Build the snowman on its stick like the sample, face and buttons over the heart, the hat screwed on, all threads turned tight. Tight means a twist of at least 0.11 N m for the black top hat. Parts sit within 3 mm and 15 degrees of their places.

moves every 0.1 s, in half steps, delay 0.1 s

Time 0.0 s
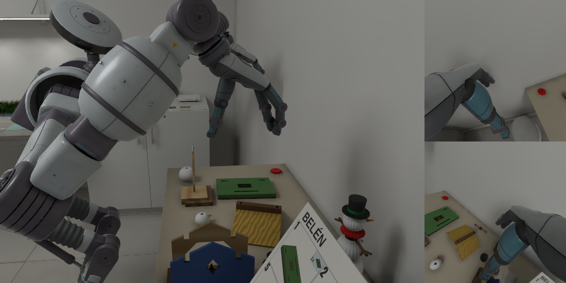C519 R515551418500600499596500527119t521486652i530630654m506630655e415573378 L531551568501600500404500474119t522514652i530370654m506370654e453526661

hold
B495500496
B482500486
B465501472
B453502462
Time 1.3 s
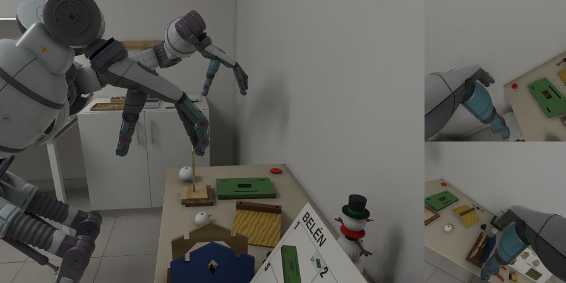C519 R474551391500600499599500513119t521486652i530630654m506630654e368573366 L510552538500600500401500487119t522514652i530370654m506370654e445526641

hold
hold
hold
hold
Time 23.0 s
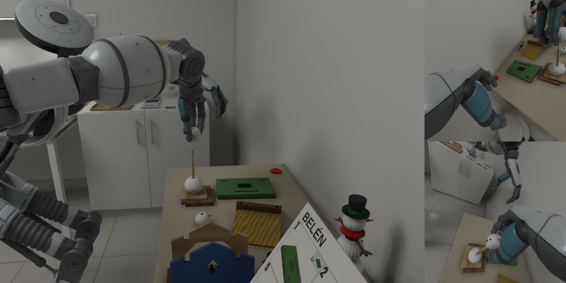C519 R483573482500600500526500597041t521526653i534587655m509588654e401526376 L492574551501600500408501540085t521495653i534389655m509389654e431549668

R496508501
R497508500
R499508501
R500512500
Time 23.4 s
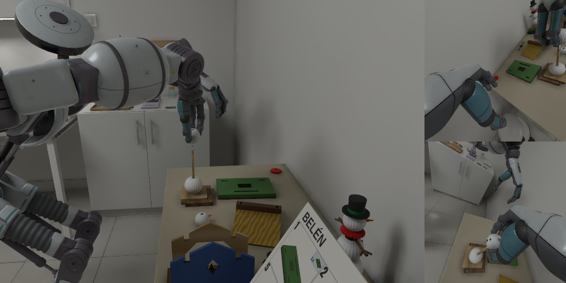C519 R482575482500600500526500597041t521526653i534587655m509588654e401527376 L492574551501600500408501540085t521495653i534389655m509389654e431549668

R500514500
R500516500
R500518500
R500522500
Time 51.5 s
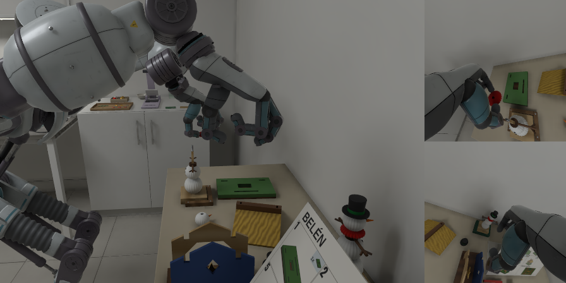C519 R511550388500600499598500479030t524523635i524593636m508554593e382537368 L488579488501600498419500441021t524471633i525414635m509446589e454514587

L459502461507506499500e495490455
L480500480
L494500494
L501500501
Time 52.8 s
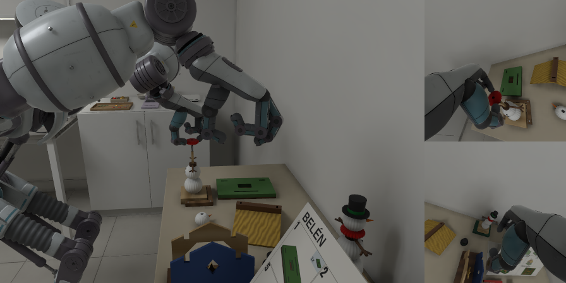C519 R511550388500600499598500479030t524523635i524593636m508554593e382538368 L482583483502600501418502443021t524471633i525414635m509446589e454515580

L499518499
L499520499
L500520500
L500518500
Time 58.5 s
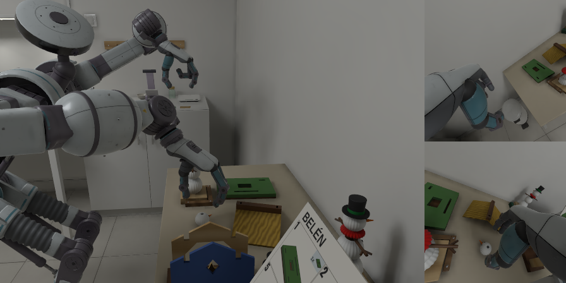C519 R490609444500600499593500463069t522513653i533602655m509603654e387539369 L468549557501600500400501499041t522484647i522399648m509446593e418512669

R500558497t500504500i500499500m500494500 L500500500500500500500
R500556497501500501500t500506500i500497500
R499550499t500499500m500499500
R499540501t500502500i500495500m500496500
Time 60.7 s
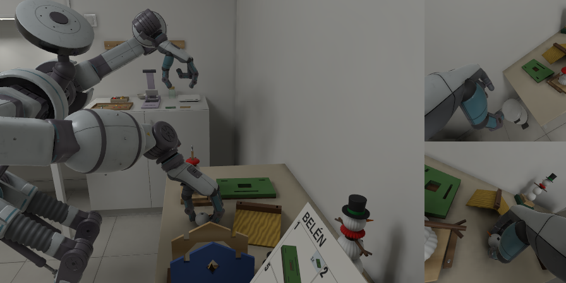C519 R490624444499600500593501463033t522532653i534585654m509585654e390540370 L468549557501600500400501499041t522484647i522399648m509446593e418512669

R501458501500498500500
R501432510500488500500 L500500500
R501418518500474500500
R501418527500464500500t501506499
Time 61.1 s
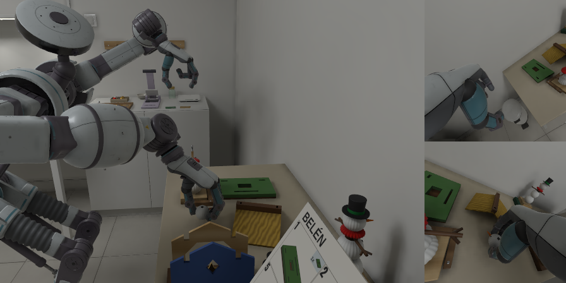C519 R490615445499600500595500468031t521533652i533584654m509584654e387541369 L468549557501600500400501499041t522484647i522399648m509446593e418512669

R501430527500460500500i500497500
R502436528500460500500t500505500
R501440527501460501500m500498500
R501440527501460501500t500503500i500499500
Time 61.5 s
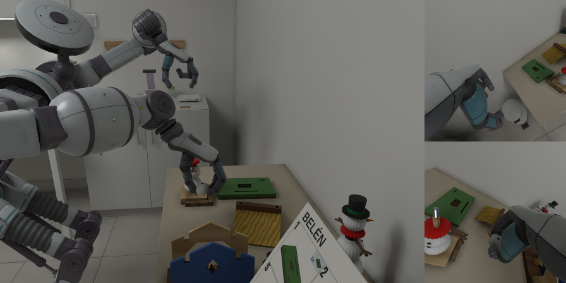C519 R491600450500600499600500495030t522533653i533584654m509584654e384541368 L468549557501600500400501499041t522484647i522399648m509446593e418512669

R501442527501458501500t500502499m500499500
R501442527500458500500t500501500
R500448525500460500500t500500499i500500499m499500500e503484503
R500452525501460501500e504486501
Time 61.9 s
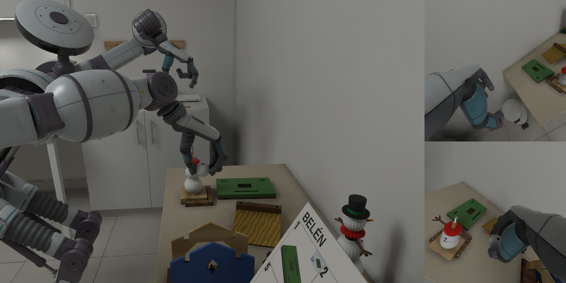C519 R491589456499600499597501524031t521532653i533584655m509584654e384538368 L468549557501600500400501499041t522484647i522399648m509446593e418512669

R498458521501460501500i500501500
R497466520501460499500t500501500i500500501m501500500
R497472517501460499500t501504500i500498500m501498500
R496478516501458499500t501506499i500497499m500497499
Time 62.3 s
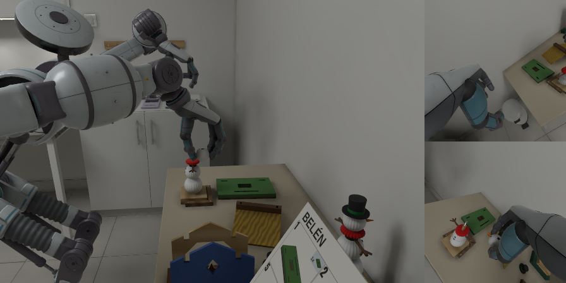C519 R490581460500600499588501547032t521532652i533585654m509584654e385536369 L468549557501600500400501499041t522484647i522399648m509446593e418512669

R494482514501458499500t501505499
R493486513501460499500t500503500i500498500m500498500
R494488511501460499500t500501500i500499500m500499500
R493490513501460499500
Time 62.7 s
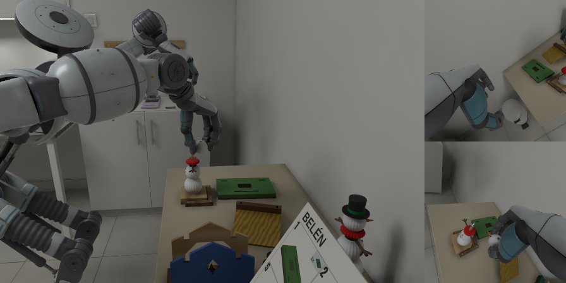C519 R489577463502600499568499573030t522533653i534584654m509584654e387533370 L468549557501600500400501499041t522484647i522399648m509446593e418512669

R493490513503460497500t500501500
R491492511504460499500m500500499
R493492510503460500500t500500501i500500501
R493492513503458500500
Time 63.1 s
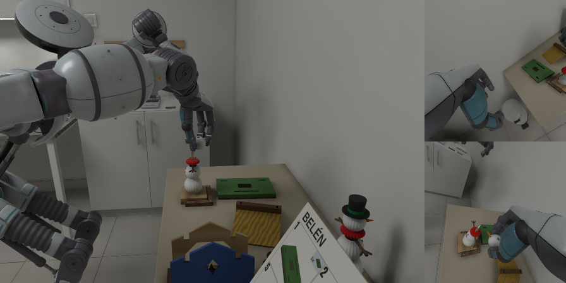C519 R488575466503600502545497589031t522532653i534584654m509584654e390531371 L468549557501600500400501499041t522484647i522399648m509446593e418512669

R494492514500458500500m500500501
R494494517500460500500t500502500i500498500m500499501
R494494520500460500500t500502499i500498499
R491498523500460503500
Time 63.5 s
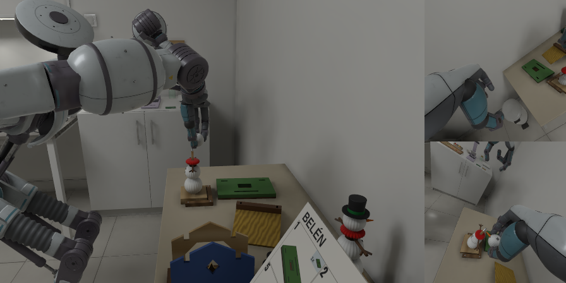C519 R486573469503600503518496598031t522532654i534584655m509584655e395525374 L468549557501600500400501499041t522484647i522399648m509446593e418512669

R491500523499460501500
R493502527497458503500
R494502528497458503500
R493504530497460503500
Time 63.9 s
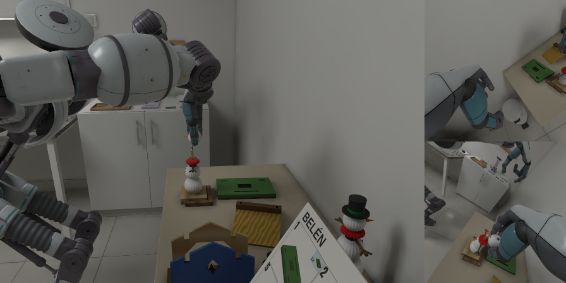C519 R485573474501600503488497599031t522532653i534583654m509584655e404519380 L468549557501600500400501499041t522484647i522399648m508446593e418512669

R493504530496462501500
R493506530496464501500
R493504527496466501500
R494504520497474500500
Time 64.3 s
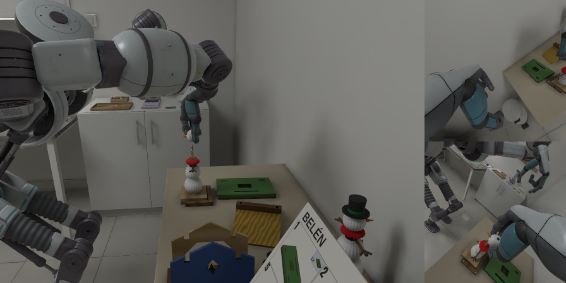C519 R483574479500600501465499594031t522532653i534583654m509584655e411515385 L468549557501600500400501499041t522484647i522399648m509446593e418512669

R496502516499480501500
hold
hold
hold
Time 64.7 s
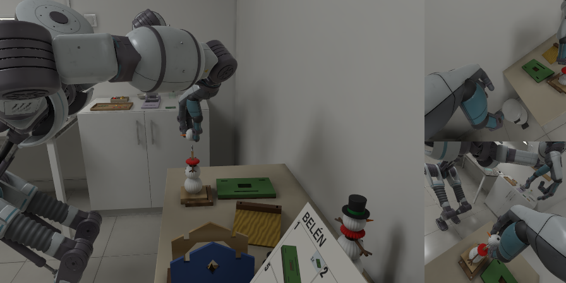C519 R482574482499600500452500588031t522532653i534583654m509584655e416512390 L468549557501600500400501499041t522484647i522399648m509446593e418512669

hold
R500500500
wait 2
R499506501499498499500
R497512500500496497500
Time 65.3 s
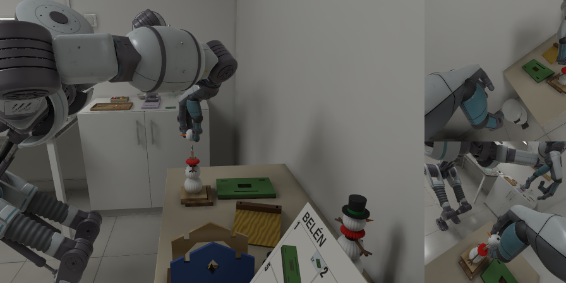C519 R482575482499600500452500588031t522532653i534583654m509584655e416512389 L468549557501600500400501499041t522484647i522399648m509446593e418512669

R499516501
R499514501500498500500
R500514500
R500516500
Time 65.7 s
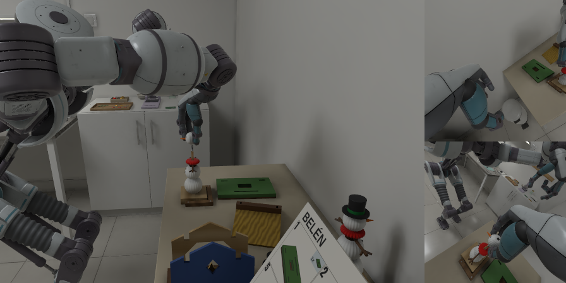C519 R482578482500600499450501587031t522532653i534583654m509584655e417513389 L468549557501600500400501499041t522484647i522399648m509446593e418512669

R500518500
R500520500
R500520500
R500520500
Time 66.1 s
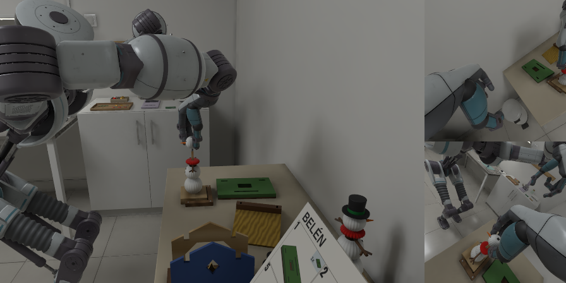C519 R482582482500600499450501587031t522532653i534583654m509584655e417515389 L468549557501600500400501499041t522484647i522399648m509446593e418512669

R500518500
R500520500
R500528500
R500538500
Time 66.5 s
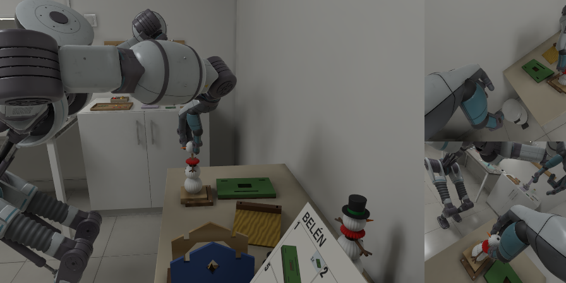C519 R482586482500600499450501587031t522532653i534583654m509583655e418516389 L468549557501600500400501499041t522484647i522399648m509446593e418512669

R500532500
R500520500
R500508500
hold
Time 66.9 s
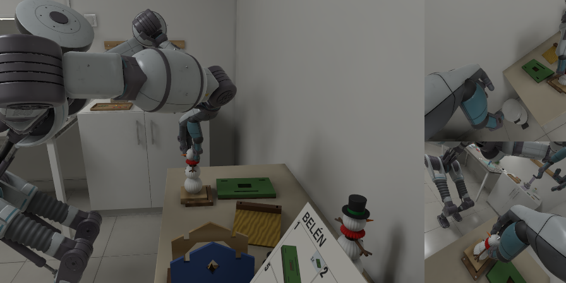C519 R482591482500600499450500587031t522532653i534583654m509583655e419517389 L468549557501600500400501499041t522484647i522399648m509446593e418512669

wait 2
R500500500t500501500
hold
Rt500499500i500501500m500501500
hold
Rt500499500i500502500m500502500
R500496500t500499500m500502500
R501478499500506500500t500496500i500503500m500503500
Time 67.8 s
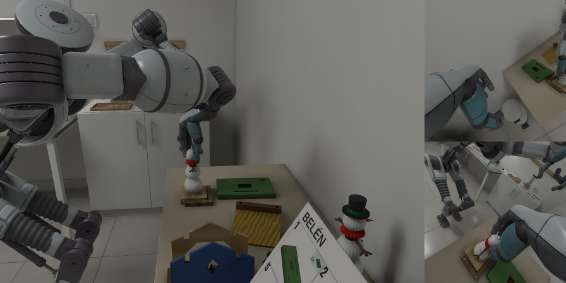C519 R482591482500600499450501587033t522531653i534584654m509584655e418517389 L468549557501600500400501499041t522484647i522399648m509446593e418512669

R507458496499516501500t500493500i500506500m500507500
R511438486499528501500t500491500i500509500m500509500
R516430473499536501500t500490500i500511500m500511500
R520436461501538499500t500491500i500510500m500509500
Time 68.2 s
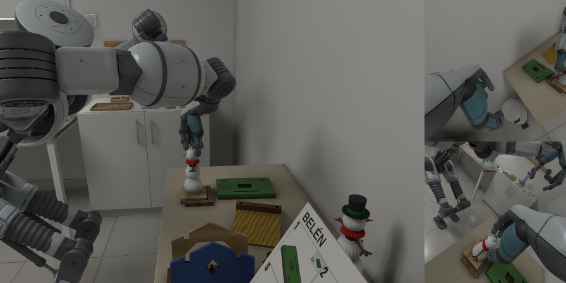C519 R484582481499600499462501593050t521523653i534592654m509593655e413515386 L468549557501600500400501499041t522484647i522399648m509446593e418512669

R525450451501538499500
R526468441503538497500
R528478434501540496500
R529488432501540496500
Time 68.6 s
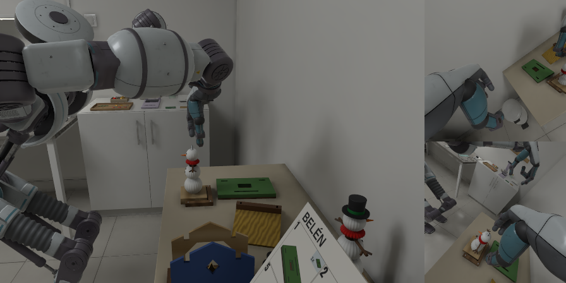C519 R489572470500600500489500599064t521516653i534600654m509601655e403519380 L468549557501600500400501499041t522484647i522399648m509446593e418512669

R530492434501540496500
R532502435500538497500
R532506438500538497500
R530510442499538499500
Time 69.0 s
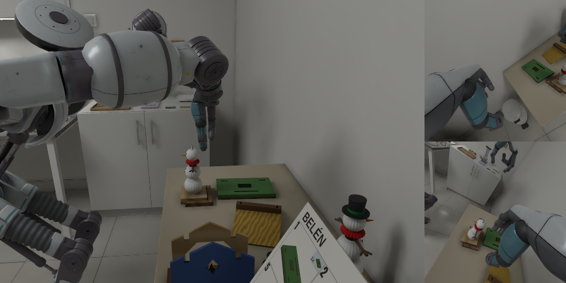C519 R495571457502600500516499599064t521515653i534600654m509601655e396525375 L468549557501600500400501499041t522484647i522399648m509446593e418512669

R532514447499540499500
R535518450500540500500
R535522452500540500500
R535526452500538503500
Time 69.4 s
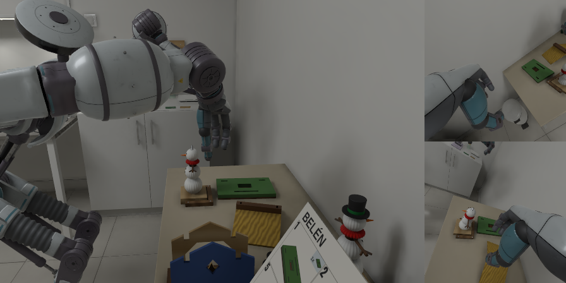C519 R501574446502600500543499590064t521515653i534600654m509601655e391530372 L468549557501600500400501499041t522484647i522399648m509446593e418512669

R534528455500538503500
R534528455500538503500
R534528455499540501500
R537530452500540500500
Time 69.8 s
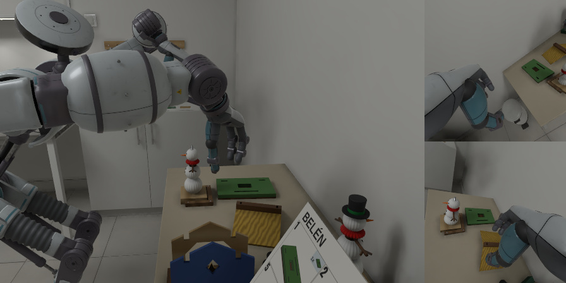C519 R507579437500600500563500577064t521515653i534600654m509601655e390532371 L468549557501600500400501499041t522484647i522399648m508446593e418512669

R536534451500538500500
R539538448500538500500
R540538447500540500500
R542542445499540499500
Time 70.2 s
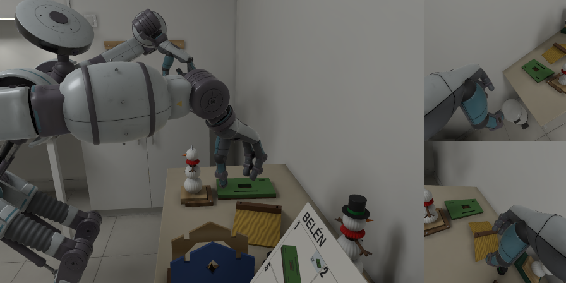C519 R515587426498600501584501554064t521515653i534600654m509601655e390533371 L468549557501600500400501499041t522484647i522399648m509446593e418512669

R540544444499538499500
R543546441497538497500
R545548440497540497500
R545550440496540499500
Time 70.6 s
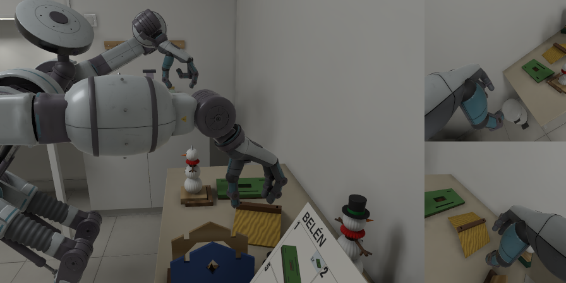C519 R524596414499600501596501529064t521515653i534600654m509601655e392532372 L468549557501600500400501499041t522484647i522399648m509446593e418512669

R543550441496538499500
R536540451497532497500
R527530465497524497500
R514516480
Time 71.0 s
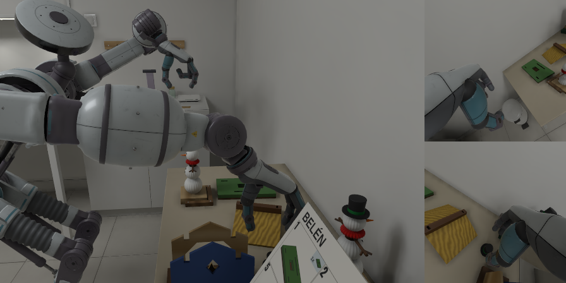C519 R532605403500600501600500505064t521515653i534600654m509601655e397528374 L468549557501600500400501499041t522484647i522399648m509446593e418512669

hold
hold
R500500500500500500500
hold
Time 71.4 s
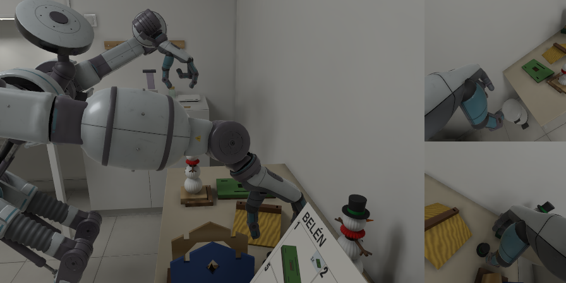C519 R533606401500600500600500502064t521515653i534600654m509601655e398528375 L468549557501600500400501499041t522484647i522399648m509446593e418512669

hold
R501518501t500505500i500496500m500496500
R501538501t500509500i500493500m500493500
R500556500t500512500i500490500m500490500
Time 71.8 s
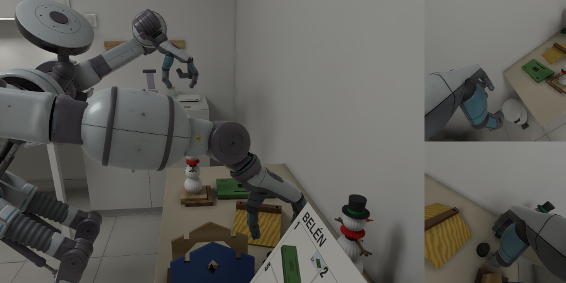C519 R533607401500600500600500502063t521516653i534600654m509600655e398528375 L468549557501600500400501499041t522484647i522399648m509446593e418512669

R500558500500502500500t500500499i500498500m500499500
R499556499t500506499i499497500m500496499
R500546500t500499500i500499500m500498500
R499534499t500503500i500495500m500495500
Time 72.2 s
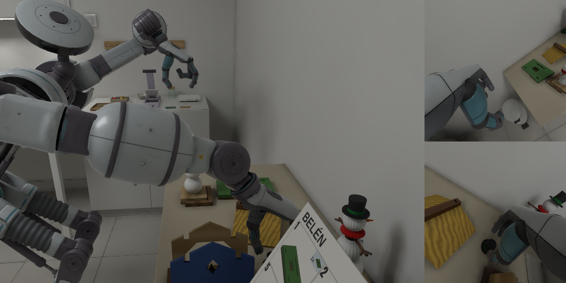C519 R533620401499600500600501501046t521525653i533592654m509592654e401530376 L468549557501600500400501499041t522484647i522399648m509446593e418512669

R500524500t500499500i500499500m500499500
Rt501510498i499495499m500495498
R500504500t500500501i500499500m500499500
Rt500498500i500501500m500501500
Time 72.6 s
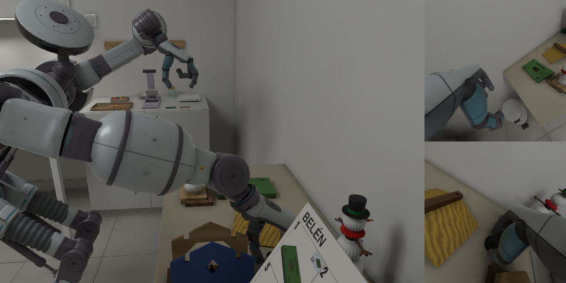C519 R533624401500600500600500501037t522530652i533588654m509587653e402530376 L468549557501600500400501499041t522484647i522399648m509446593e418512669

Rt500506500i500497500m500497500
Rt500501500i500499500m500499500
Rt500503500i500496500m500496500
Rt500503501i500495501m500497501
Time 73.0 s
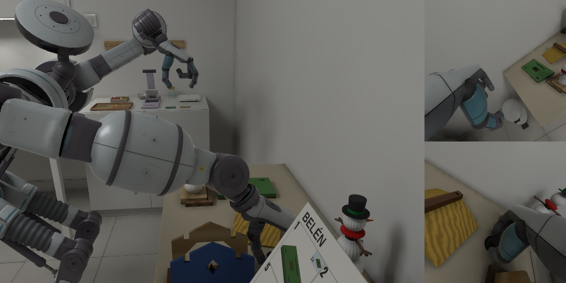C519 R533624401500600500600500501035t522531653i533586654m509586654e402530376 L468549557501600500400501499041t522484647i522399648m509446593e418512669

Rt500503500i500496500m500496500
Rt500504500i500495500m500496500
Rt499504500i500495500m500495500
hold
